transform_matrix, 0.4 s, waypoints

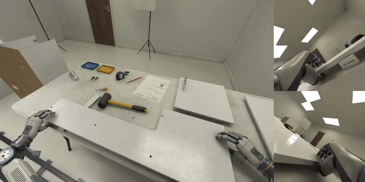R 381 -406 24, 65 39 -65, 56 33 76, 28, tips 16 29 123, 21 73 125, 4 72 126, -12 73 122, -27 75 109. L 511 492 28, 85 -13 -51, -50 9 -86, 30, tips 15 -27 124, 21 -72 125, 4 -72 125, -12 -73 122, -27 -75 109. Base. Head 1 41. Camera 127 -1 567, 76 1 -65, 1 -100 0
right matrix: -0.511 0.561 0.651 0.381 0.859 0.332 0.388 -0.406 0.001 0.758 -0.652 0.024; gripper: 0.028; thumb: 0.016 0.029 0.123; index: 0.021 0.073 0.125; middle: 0.004 0.072 0.126; ring: -0.012 0.073 0.122; little: -0.027 0.075 0.109
left matrix: -0.160 -0.504 0.849 0.511 -0.987 0.091 -0.132 0.492 -0.011 -0.859 -0.512 0.028; gripper: 0.030; thumb: 0.015 -0.027 0.124; index: 0.021 -0.072 0.125; middle: 0.004 -0.072 0.125; ring: -0.012 -0.073 0.122; little: -0.027 -0.075 0.109
base: 0.000 0.000 0.000
head: 0.010 0.720

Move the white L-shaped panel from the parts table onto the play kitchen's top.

right matrix: -0.511 0.560 0.653 0.386 0.860 0.333 0.387 -0.404 -0.001 0.758 -0.652 0.010; gripper: 0.033; thumb: 0.015 0.023 0.123; index: 0.021 0.068 0.125; middle: 0.004 0.068 0.125; ring: -0.012 0.067 0.122; little: -0.027 0.068 0.109
left matrix: -0.161 -0.510 0.845 0.514 -0.987 0.084 -0.138 0.491 -0.001 -0.856 -0.517 0.011; gripper: 0.024; thumb: 0.015 -0.029 0.125; index: 0.021 -0.065 0.125; middle: 0.004 -0.064 0.125; ring: -0.012 -0.065 0.122; little: -0.027 -0.067 0.109
